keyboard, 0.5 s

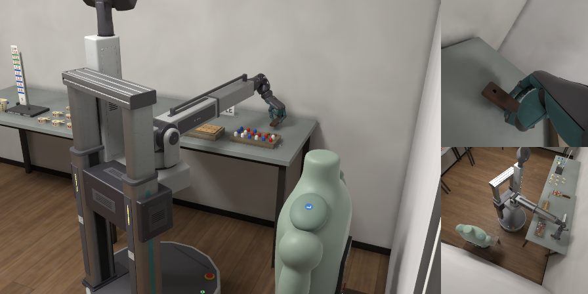R 320 851 2337, 0 100 0, 90 0 -43, 27, tips 15 25 121, 24 67 123, 6 67 122, -8 28 67, -17 30 58. Base. Camera 1673, 1 40 92, 100 -2 0

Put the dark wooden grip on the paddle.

> a18 r95 w3 q18 x15 ring 0 0 -2
